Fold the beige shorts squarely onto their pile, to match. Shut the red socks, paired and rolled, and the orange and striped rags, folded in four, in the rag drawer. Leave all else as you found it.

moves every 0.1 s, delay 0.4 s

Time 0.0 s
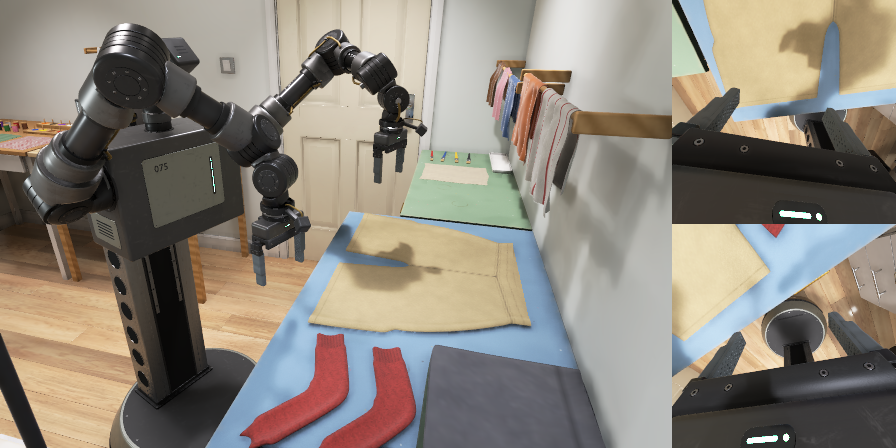C526 R470627447500600500441500420110e419520427 L537604540500600500441500420110e500524590

hold
R500494498
R499484494499501499500
R499473491498502498500
R499466488498503498500
R499461487498503498500
R499458485498504497500
R499455484498504497500
R499453484498504497500
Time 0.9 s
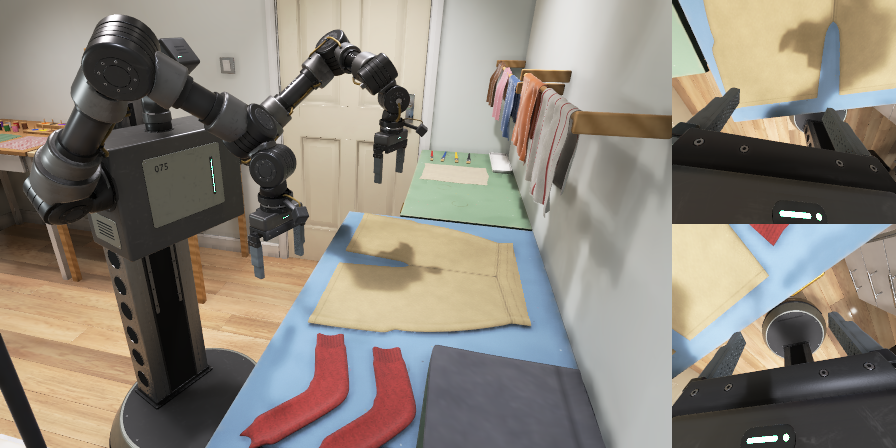C526 R470618444502600498439500421110e413515427 L537604540500600500441500420110e500524590

R499451483497504498500
R500451483497504498500
R500452484497504497500
R499455484497503497500
R499457484497503497500
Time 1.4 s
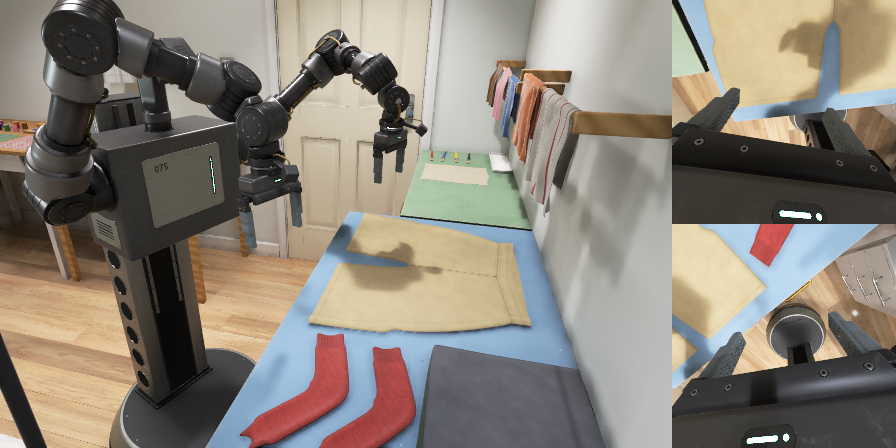C526 R469598437506600495434500425110e403508428 L537604540500600500441500420110e500524590

R499460486498503498500
R500464488498503498500
R500470489498503499500
R499479492499502499500
hold
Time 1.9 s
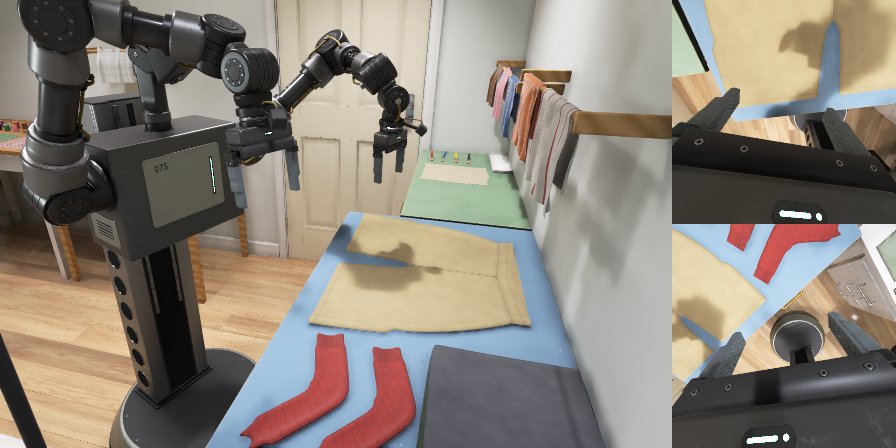C526 R469575429511599490430500429110e393501435 L537604540500600500441500420110e500524590

R500498499
hold
hold
R500500500
hold
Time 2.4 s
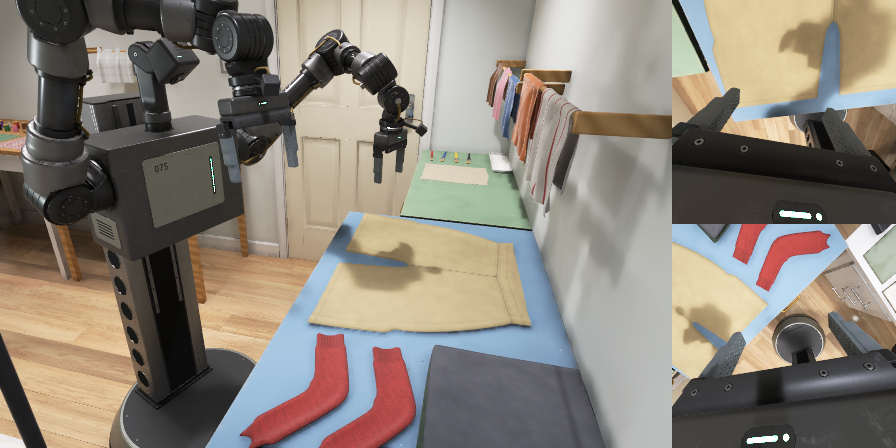C526 R469564426512599488428500431110e390498440 L537604541500600500441500420110e500524590

R499498500 L499498500
R499494500e499493504 L499493500e500494500
R500487500e499486503 L500487500e500487500
R500481500e500480501 L500481500e501480500
R499476500e500477501 L500477500e500477499
R499471500e500476503 L500471500e498474499
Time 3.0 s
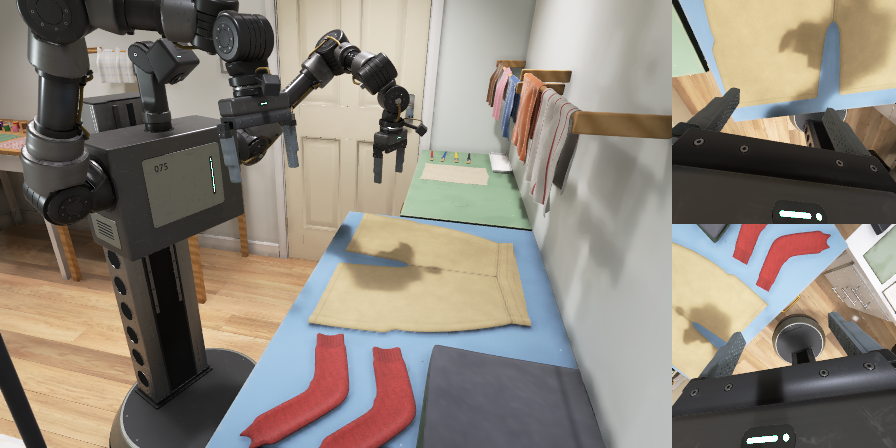C526 R469564426512599488428500431110e390498440 L537604541500600500441500420110e500524590

R500473500e500477502 L500472500e498475499
R500476500e500478501 L499476500e499477500
R500479500e500478500 L499479500e500478500
R500478500e500477500 L500478500e500478500
R500477500e500477500 L500477500e500477500
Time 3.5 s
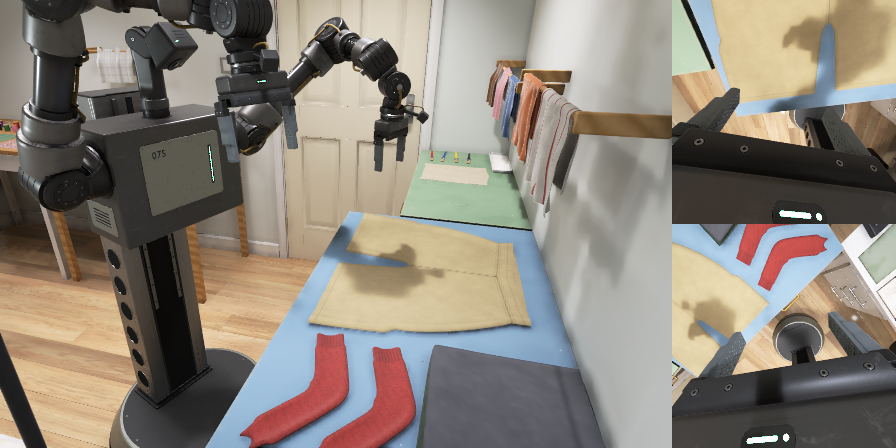C526 R469552426512599488428500431110e390486442 L537593540500600500440500420110e499512590

R499477500e500477500 L500476500e500477500
R499476500e500477500 L500476500e500477500
R499477500e500477500 L500477500e500478500
R500478500e500478500 L500479500e501478500
R500480499e501478499 L500480500e501479500
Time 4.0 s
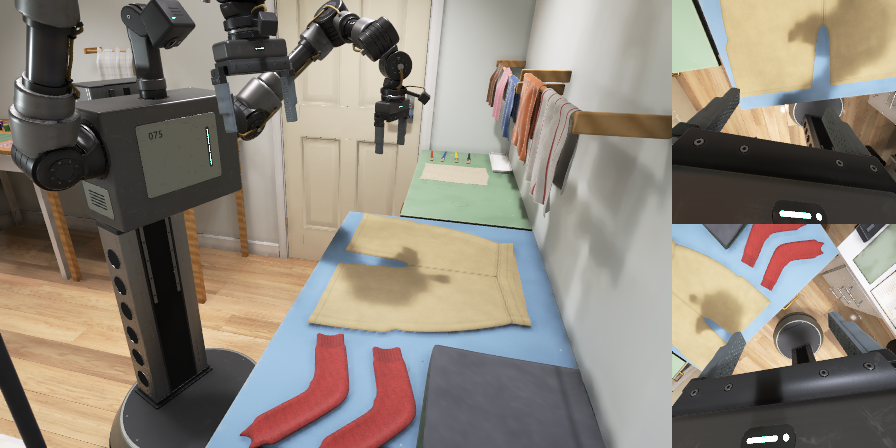C526 R469542426512599488428500431110e390478442 L537582541500600500441500420110e499503590

R500478499e501478500 L500478500e500478500
R500479500e500478500 L499478500e500478500
R500478500e500478500 L499477500e500478500
R499480500e500478499 L499480500e501479500
R500484500e501479496 L500485500e503481501
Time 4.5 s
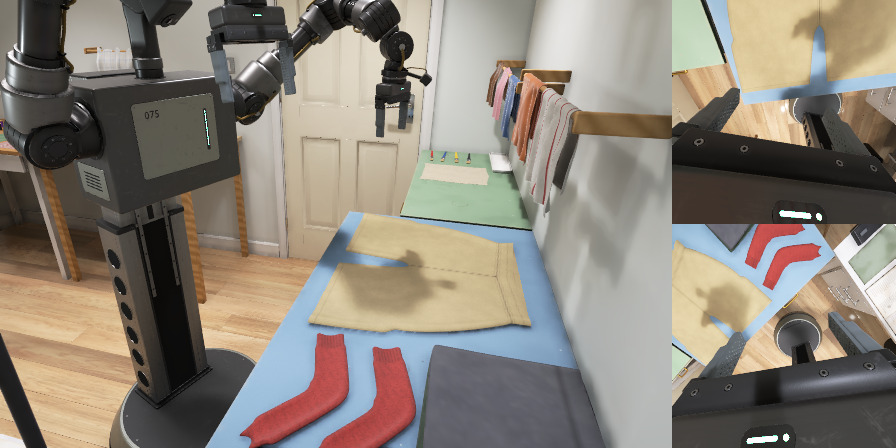C526 R469531426512599488428500431110e390466442 L537571541500600500441500420110e499492590

R500491500e501486497 L500492500e503488501
Re500495499
R500500500
hold
hold
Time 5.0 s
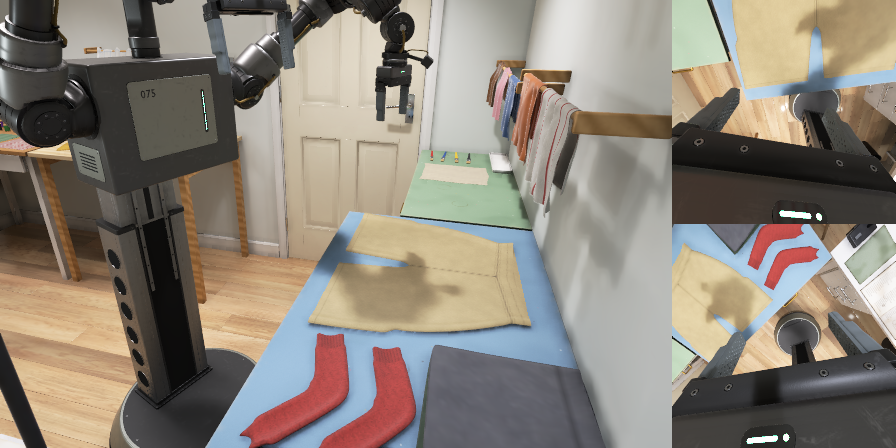C526 R469521426512599488428500431110e390455441 L537561541500600500441500420110e499481590

hold
B500500499
B500500490
B500500473
R499500498 L500499498 B500500455
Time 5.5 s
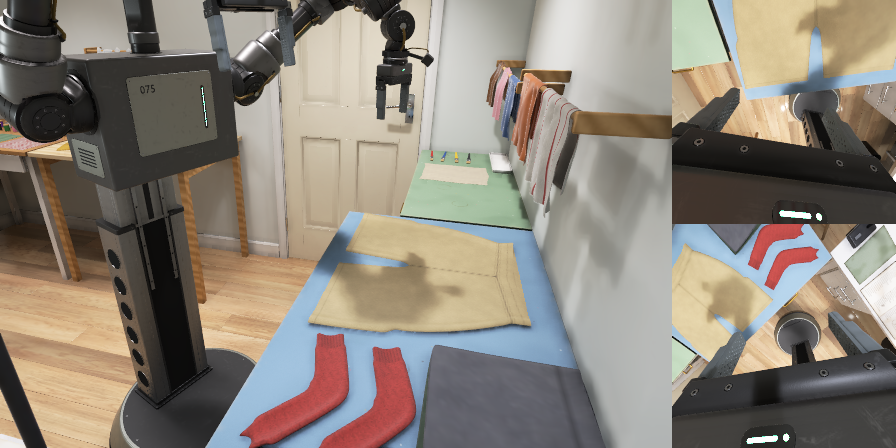C526 R469520426512599488428500431110e390454441 L537561541500600500441500420110e500481590

L499499496 B500500443
R497500496 B500500438
L499499497 B500500441
B500500450
B500500468
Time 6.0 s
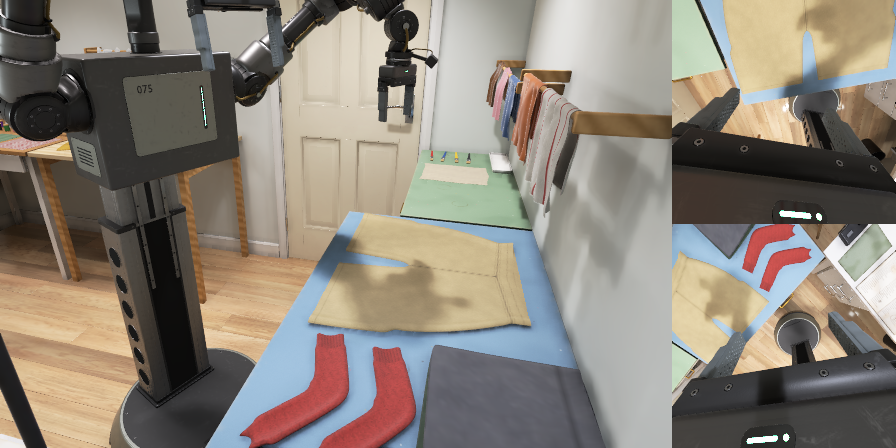C526 R462520420511599487423500436110e384454440 L539561530500600500435500424110e505481581

L501500504 B501500486
R503500503 L501500504 B507500498
R503500502 B520500501
L502501499 B534500501
B547500501
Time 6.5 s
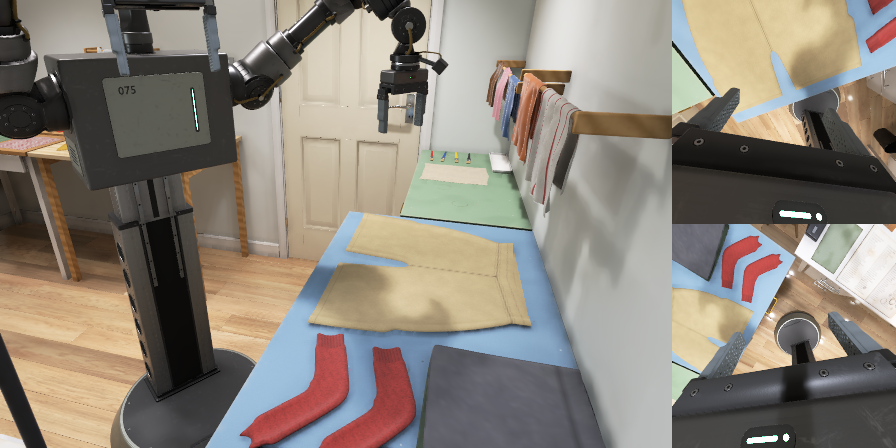C526 R441520405509599485412501452110e369454441 L537560498500600500422500438110e514480556

B555500501
R502502495 B560500501
B561500501
B558500501
B551500500
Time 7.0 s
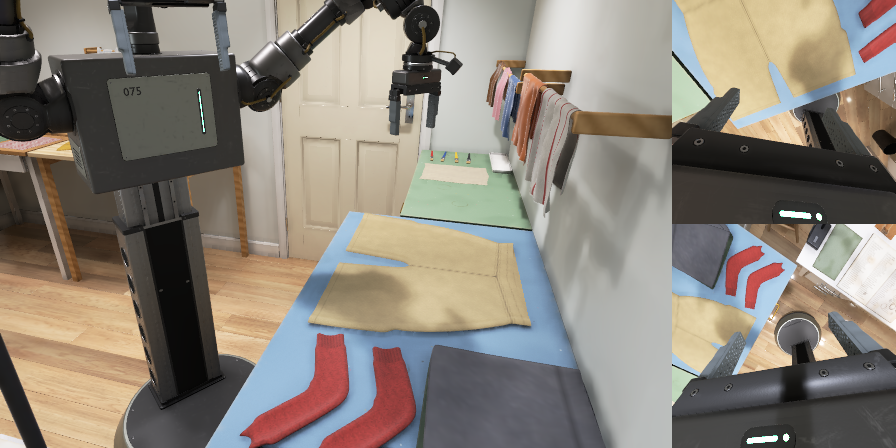C526 R449520397509598485412500453110e377454431 L545560489500600499421500438110e523480546

B542500500
B530500500
B515500500
B504500502
B499500507
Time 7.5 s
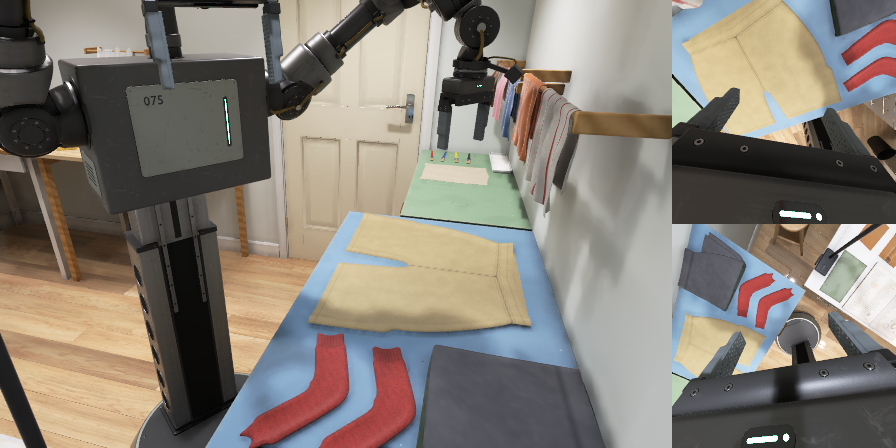C526 R471521369508599485412500452110e399454403 L567561462500600500422500438110e544480518

B499500514
B499500520
B500500526
R503501498 L502501499 B500500532
R501500501 L500500502 B500500538
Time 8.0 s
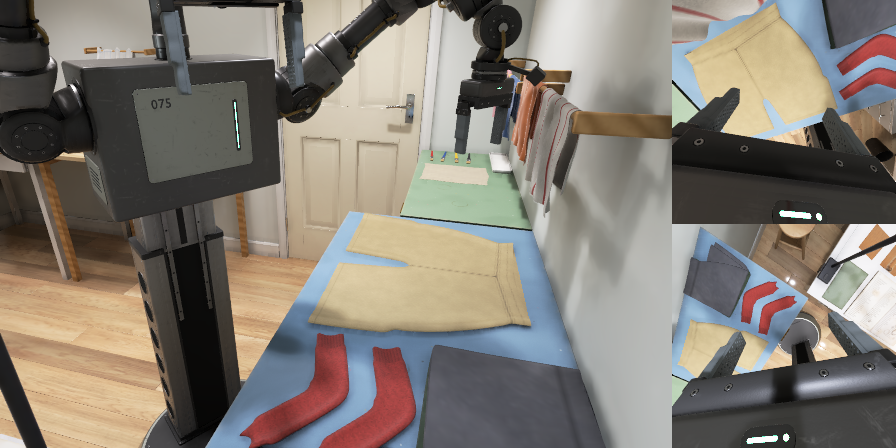C526 R475520366509599485413500451110e403454400 L570560460500600500422500437110e546480518

B500500544
B500500549
B500500556
B500500559
R501500500 B500500564
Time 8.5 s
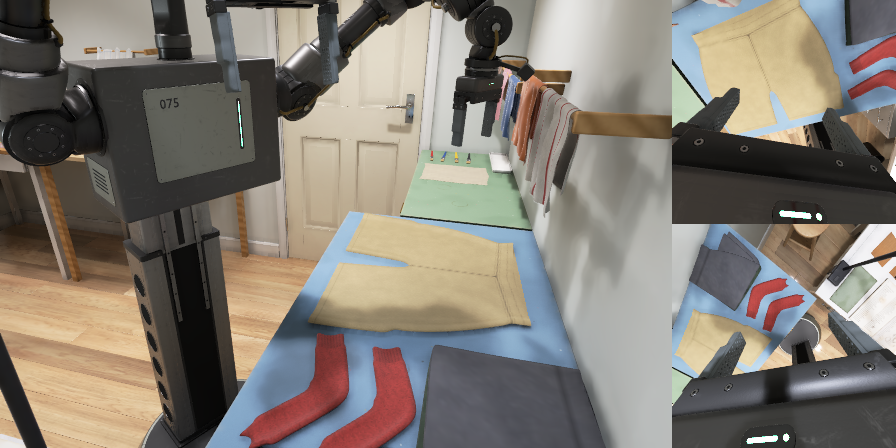C526 R486521372510599486418500443110e410454400 L571561475500600500429500430110e541480531

L500500501 B500500567
B500500572
B500500576
B500500578
B500500580
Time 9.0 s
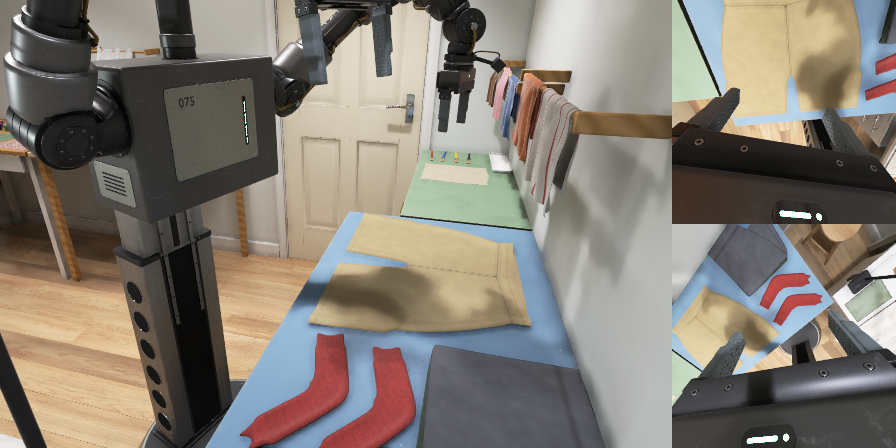C526 R509520392513599489433500425110e430454402 L567561512500600500447500415110e524481562

L499499500 B500500582
B500500584
B500500586
L499500500 B500500587
B500500586
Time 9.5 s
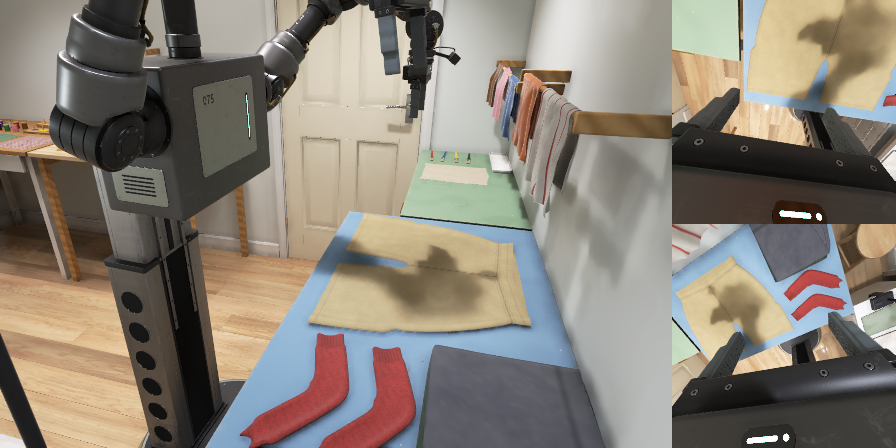C526 R529520424515599493458500409110e452454410 L551561556500600500474500403110e494481591

B500500586
B500500585
B500500584
B500500582
B500500580
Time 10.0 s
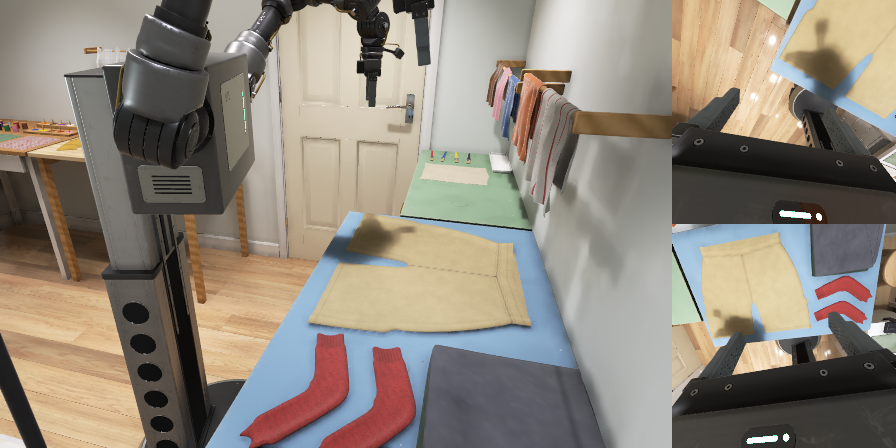C526 R540520459517599498485500401110e468454422 L523561592500600500503500400110e462481608

B500500577
B500500575
B500500571
B500500566
B500500562
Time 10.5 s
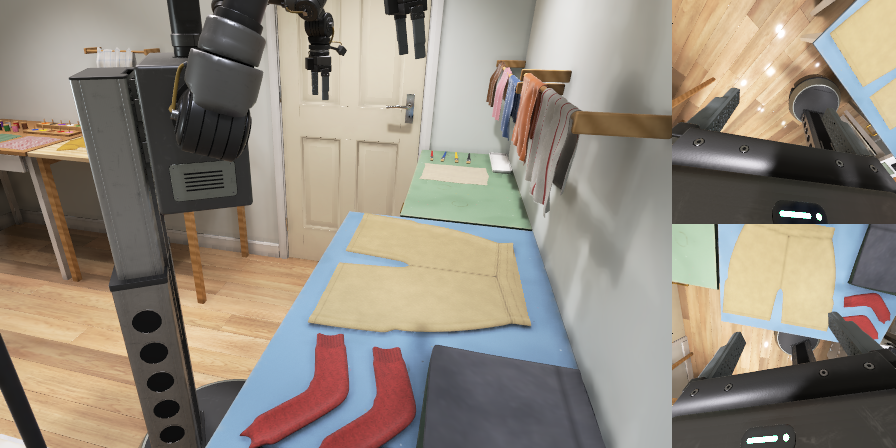C526 R539520499517599503516500401110e482454442 L482561620500600500533500406110e420481617

B500500557
L501499499 B500500553
B500500548
B500500542
R501500499 L501500499 B500500536
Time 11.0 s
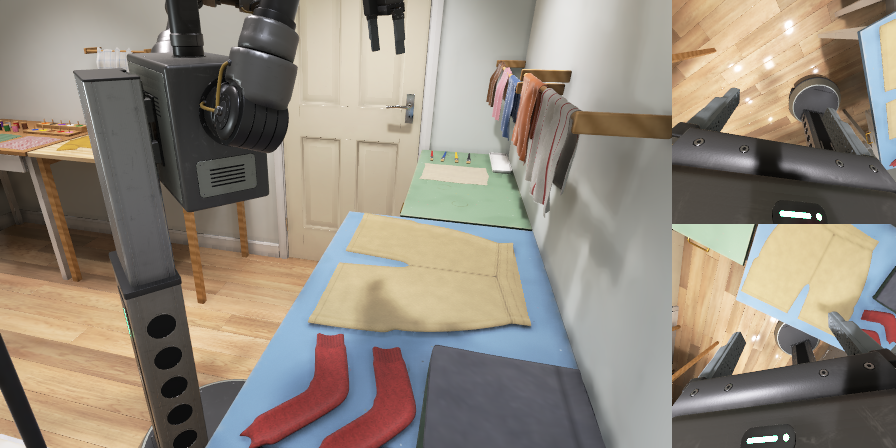C526 R529520534515599508543500410110e490454464 L440561634500600500558500419110e378481613

B500500530
B500500525
R501500499 L501500500 B500500518
R501500498 L502500500 B500500512
hold
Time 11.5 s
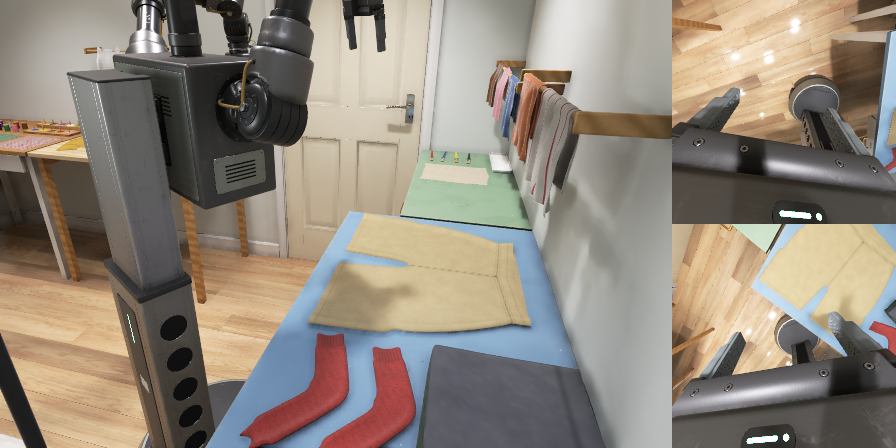C526 R519520550514599510556500417110e491454475 L416560636500600500570500428110e361480607

hold
hold
hold
hold
hold
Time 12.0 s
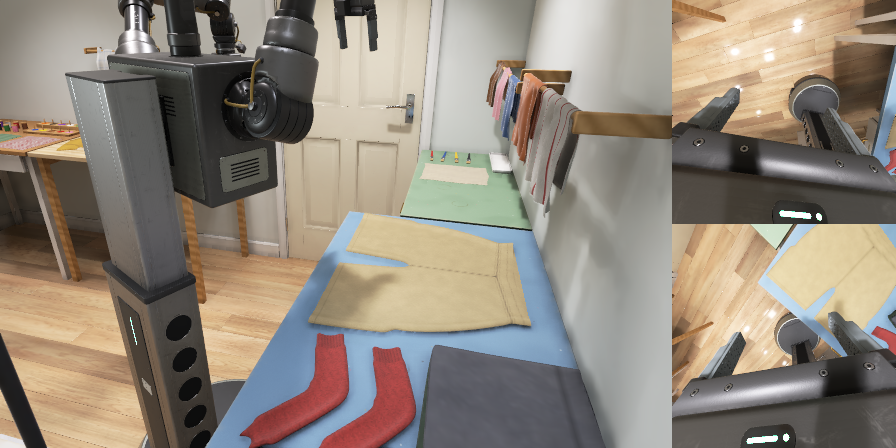C526 R514520556513599511561500421110e491454479 L407561636500600500574500433110e354480604

hold
R500501501
R498502502500500501500
R496504504500501503500
R494507507501501504500
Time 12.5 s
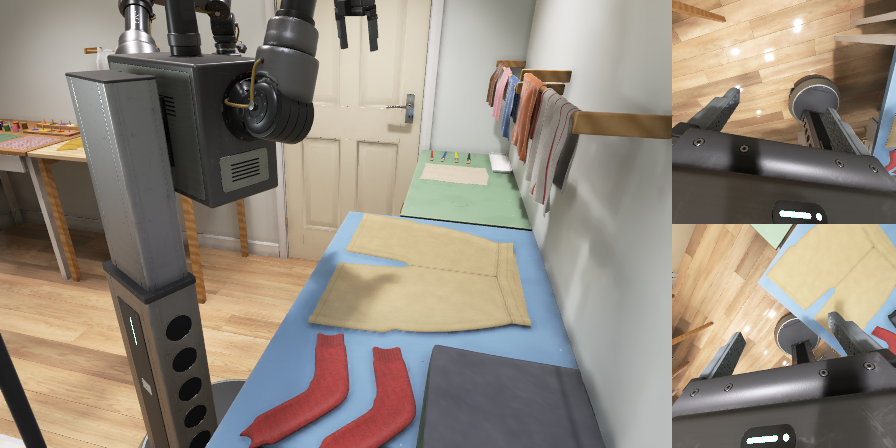C526 R515520556513599511561500421110e491454479 L408561636500600500574500433110e354480604

R492509510501502505500
R490511511501502507500
R488512513501503509500
R486513515501503510500
R484514516501503511500
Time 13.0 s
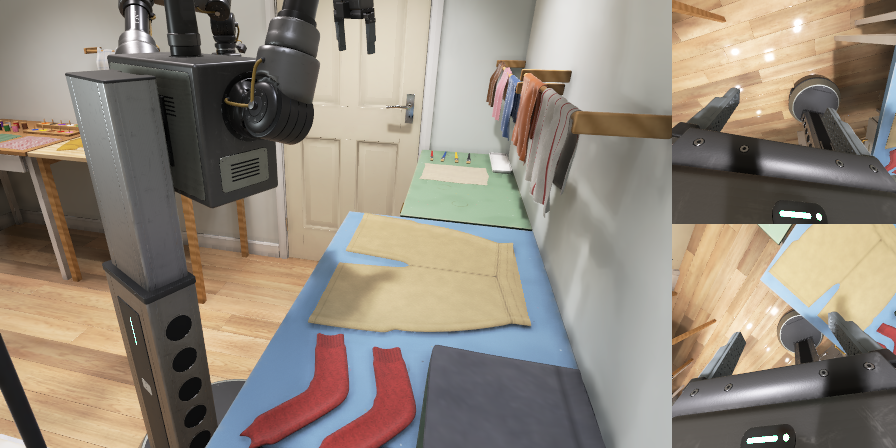C526 R512523559509599511560504420110e494456481 L408561636500600500574500433110e354480604

R482515517501504512500
R480515518501505514500
R478515519501507516500
R477514519500508518500
R477512519500508519500
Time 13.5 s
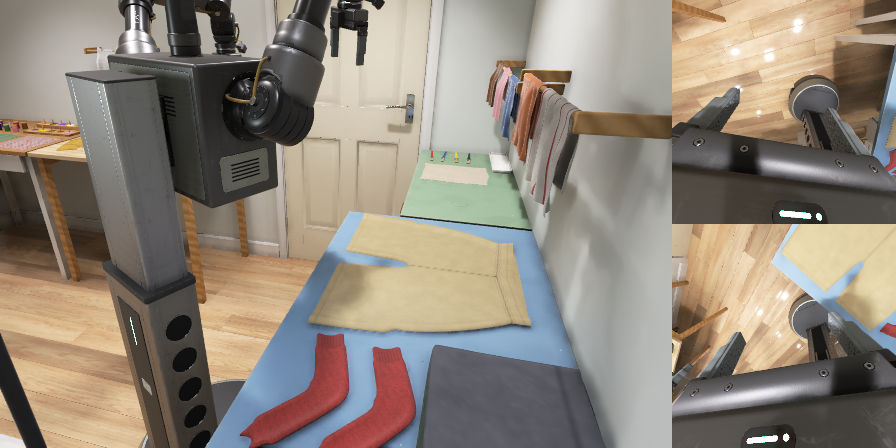C526 R505529566493599512554514417110e504461487 L408561636500600500574500433110e354480604

R477510519499509520500
R478508520498511522500
R479507520497512524500e533534513
R482504520496513525500
R485501519495514527500
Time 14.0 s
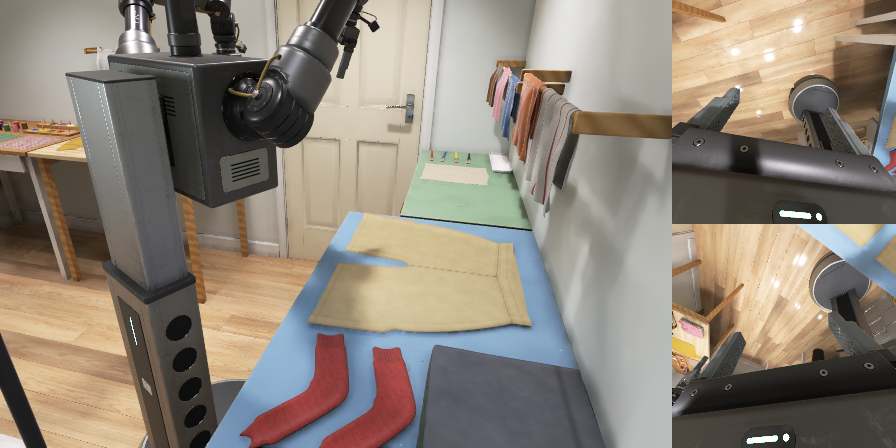C526 R495535575468594514538527412110e515470493 L408561636500600500574500433110e354480604

R490498519493515528500
R496496518492515530500
R503495518490516531500
R511495518489517532500
R520495518487517533500
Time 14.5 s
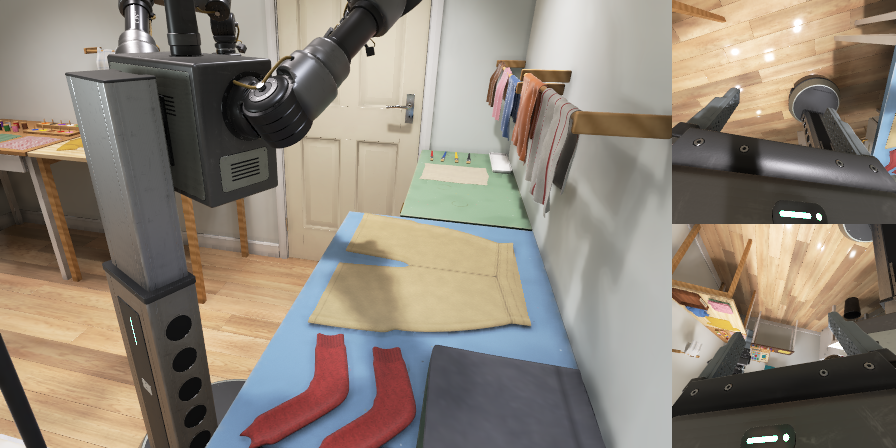C526 R485538586433572520501527404110e534492500 L408561636500600500574500433110e354480604

R529497517485518534500e526560494
R538500515484518536500e522563490
R549505512483518537500e521566485
R559511509482517538500e518567484
R568518505481517539500
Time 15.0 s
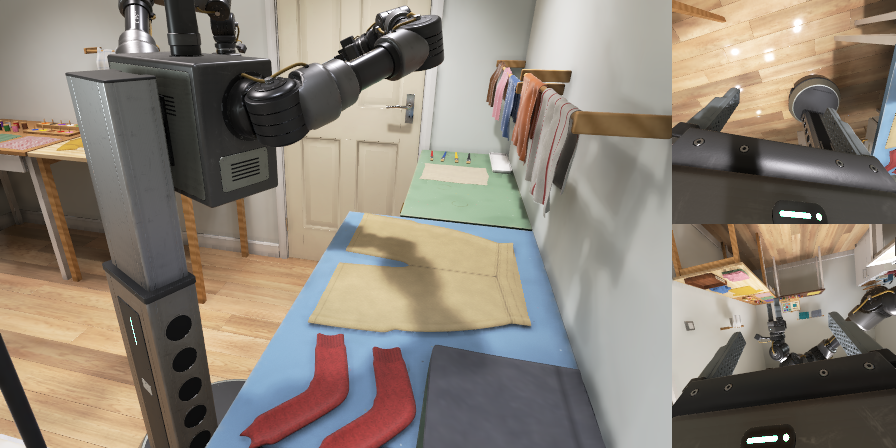C526 R492535595411534532465497406110e547520502 L408561636500600500574500433110e354480604

R575526500481517540500
R582535494481517540500
R588544486481516541500
R590553476482516541500
R592562466483516542500e496560457
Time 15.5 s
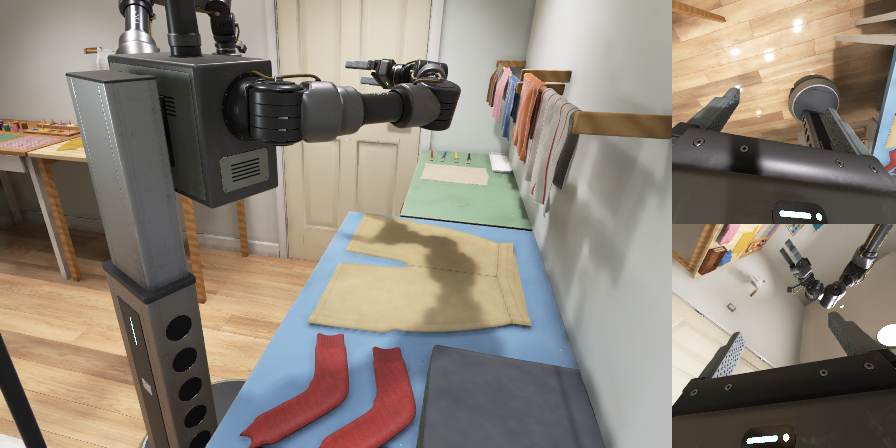C526 R517540599415494552458449425110e555545495 L408561636500600500574500433110e354480604

R591569457484516541500e493554454
R589578452483518542500e489550453
R576580465481523538500e486544459
R552569491481525529500e486532474
R528550515483524520500e488521490
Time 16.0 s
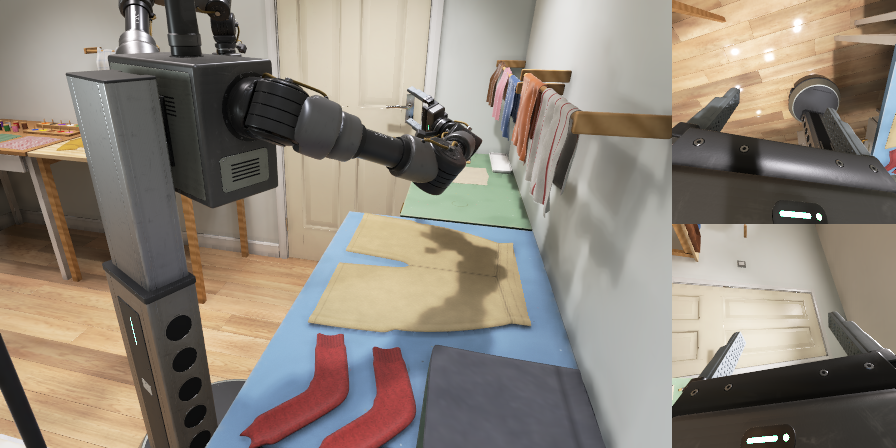C526 R566569586453464581499409459110e555582474 L408561636500600500574500433110e354480604

R513535525485522515500e491514499
R508529524486521513500e492511502
R507528517488521513500e492510503
R505526511490522514500e492509503
R504524505491522515500e493509503
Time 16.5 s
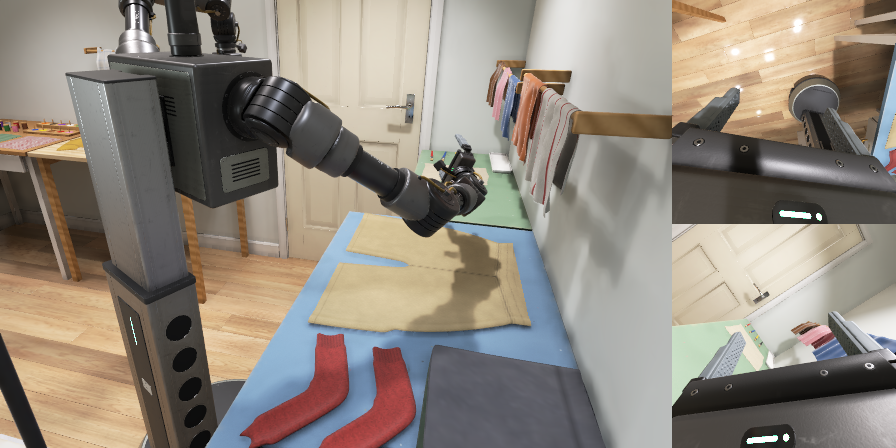C526 R590598580499478598531407479110e550595462 L408560636500600500574500433110e354480604

R503522502492522517500e493508504
R503517499494522517500e493506507
R505509498497522518500e494503511
R508502498499522519500e495501515
R509495498500523520500e496499520
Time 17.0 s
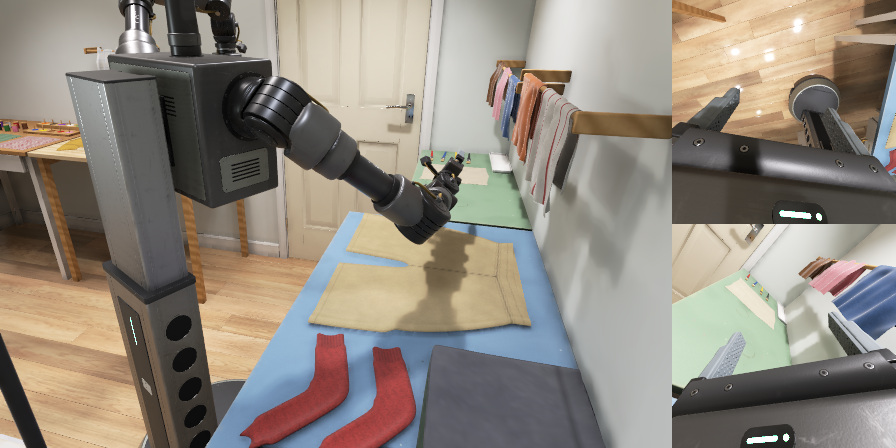C526 R594613586541503591549415481110e545601464 L408561636500600500574500433110e354481604

R508491497501522520500e497496520
R506490495502522520500e497495520
R503490493502521519500e497494520
R500492491502521519500e497495520
R500494486503521519500e497495517
